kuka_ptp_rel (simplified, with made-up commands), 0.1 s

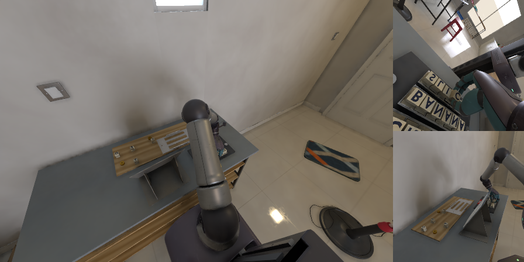R joints 17 58 -27 80 9 85 131, 388 -258 802, -3 26 -97, -100 0 3, 17, tips 16 30 124, 24 63 125, 6 62 125, -10 43 56, -22 42 51. Torso joints 629. Base. Head -31 44. Camera 13 111 1518, 61 -36 -70, -51 -86 0

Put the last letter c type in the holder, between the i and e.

PTP_REL {A1 0.06, A2 0.15, A3 0.02, A4 0.03, A5 0.03, A6 -0.19, A7 -0.03}
GRIP(2.8)
